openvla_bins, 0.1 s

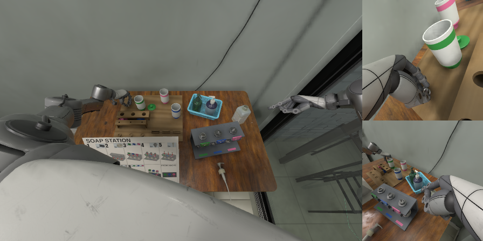R 454 -15 651, -48 70 53, -43 -71 56, 0, tips 27 85 103, 30 114 134, 5 43 70, -11 40 63. L -377 -119 1031, 0 52 85, -56 71 -43, 11, tips 16 -36 135, 26 -63 136, 7 -63 136, -11 -43 71. Base. Head 22 58. Camera 846, 0 -53 -85

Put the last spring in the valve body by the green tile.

128 128 128 128 128 128 0 128 128 128 128 128 128 128 128 128 128 128 128 128 128 128 128 128 128 0 129 124 127 127 130 127 128 129 127 128 128 126 128 128 128 128 128
